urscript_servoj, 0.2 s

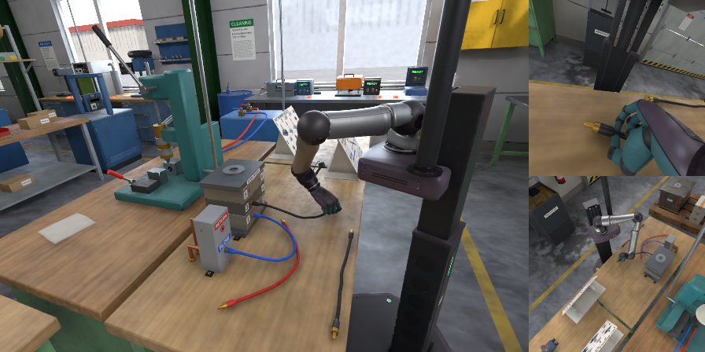R joints -66 87 -46 104 65 73 165, 283 87 7, 0 -27 -96, -100 5 -1, 0, tips 18 34 106, 21 55 108, 6 43 67, -9 40 60, -21 39 54. Torso joints 861. Base. Camera -277 968 664, 67 -61 -42, -69 -72 -6
servoj([-1.1448, 1.5172, -0.8014, 1.8198, 1.1394, 1.2719, 2.8759])
rq_move(255)
set_thumb([0.018, 0.034, 0.106])
set_index([0.021, 0.055, 0.108])
set_middle([0.006, 0.043, 0.067])
set_ring([-0.009, 0.040, 0.060])
set_little([-0.021, 0.039, 0.054])
set_torso([0.861])
set_base([0.000, 0.000, 0.0000])

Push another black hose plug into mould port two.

servoj([-1.2574, 1.4349, -0.8376, 1.9072, 1.1403, 1.1544, 2.7808])
set_thumb([0.019, 0.046, 0.101])
set_index([0.021, 0.044, 0.102])
set_middle([0.006, 0.043, 0.064])
set_ring([-0.010, 0.041, 0.058])
set_little([-0.021, 0.039, 0.053])
